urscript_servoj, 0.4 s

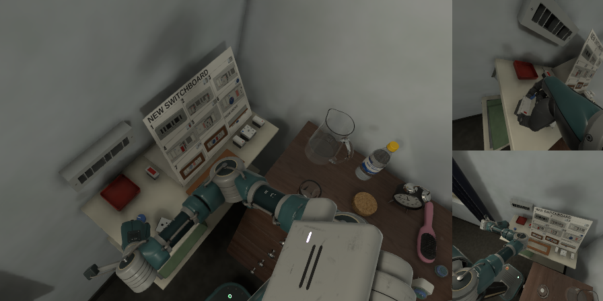R joints 57 3 -95 100 18 -111 122, 444 121 58, 14 2 -99, 87 -49 11, 25, tips 15 19 124, 16 73 125, 7 45 63, -10 41 57, -22 41 51. Torso joints 898. Base. Camera 151 141 1011, 31 -40 -86, -66 -74 11
servoj([1.0031, 0.0543, -1.6601, 1.7377, 0.3152, -1.9337, 2.1282])
rq_move(190)
set_thumb([0.015, 0.019, 0.124])
set_index([0.016, 0.073, 0.125])
set_middle([0.007, 0.045, 0.063])
set_ring([-0.010, 0.041, 0.057])
set_little([-0.022, 0.041, 0.051])
set_torso([0.898])
set_base([0.000, 0.000, 0.0000])

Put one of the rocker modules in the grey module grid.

servoj([1.0846, 0.1070, -1.7988, 1.8994, 0.0941, -1.9140, 2.1726])
rq_move(230)
set_thumb([0.017, 0.041, 0.119])
set_index([0.018, 0.050, 0.119])
set_ring([-0.010, 0.043, 0.056])
set_little([-0.021, 0.042, 0.051])
